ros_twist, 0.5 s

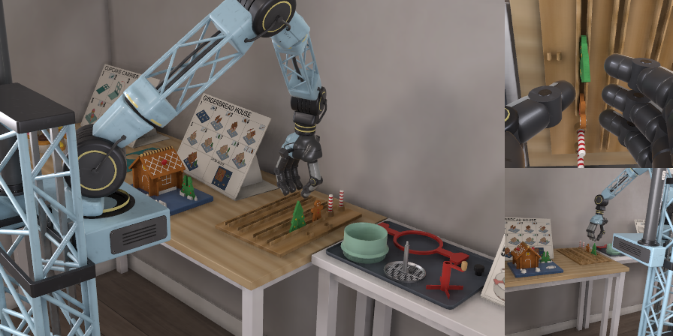R 714 48 151, -1 9 -100, -12 99 9, 25, tips 0 -25 176, 30 22 178, 0 23 178, -30 22 178. Camera -539 -1314 908, 58 73 -35, 79 -62 1

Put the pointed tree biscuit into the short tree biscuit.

twist: {linear: {x: 0.007, y: 0.005, z: -0.072}, angular: {x: -0.01, y: -0.01, z: 0.00}}
gripper: {position: 0.025}
thumb: {thumb_x: 0.000, thumb_y: 0.000, thumb_z: 0.000}
index: {index_x: 0.000, index_y: 0.000, index_z: 0.000}
middle: {middle_x: 0.000, middle_y: 0.000, middle_z: 0.000}
ring: {ring_x: 0.000, ring_y: 0.000, ring_z: 0.000}
